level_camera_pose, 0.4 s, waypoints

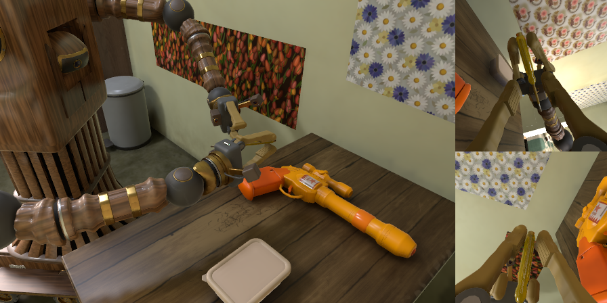R 82 360 571, 78 -5 62, 9 100 -3, 14. L 24 366 624, 23 -5 -97, -9 -100 3, 30. Camera 521, 0 55 83, 100 1 0
R521590393578495562509600497014 L506592406523495403491400503030

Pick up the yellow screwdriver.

R521590393578495562509600497010 L507591403
